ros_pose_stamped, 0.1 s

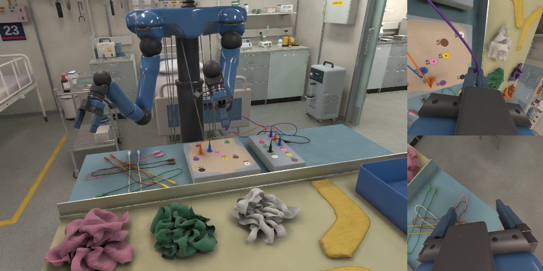R 430 -531 187, 45 -40 -80, -67 -74 0, 94. L 627 31 217, 51 10 -85, 86 -13 50, 10. Base. Camera 1576 -230 630, -89 16 -42, 19 98 -3
right_pose: {position: {x: 0.4305, y: -0.5315, z: 0.1865}, orientation: {x: 0.886, y: -0.339, z: 0.295, w: 0.115}}
right_gripper: {position: 0.0940}
left_pose: {position: {x: 0.6266, y: 0.0305, z: 0.2170}, orientation: {x: 0.715, y: 0.645, z: 0.231, w: 0.140}}
left_gripper: {position: 0.0098}
base: {forward: 0.0000, left: 0.0000, turn_left: 0.000}

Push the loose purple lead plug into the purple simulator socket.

right_pose: {position: {x: 0.4303, y: -0.5314, z: 0.1866}, orientation: {x: 0.886, y: -0.339, z: 0.296, w: 0.114}}
left_pose: {position: {x: 0.6110, y: -0.0062, z: 0.2096}, orientation: {x: 0.753, y: 0.597, z: 0.255, w: 0.106}}
left_gripper: {position: 0.0000}
base: {forward: 0.0000, left: 0.0001, turn_left: 0.000}
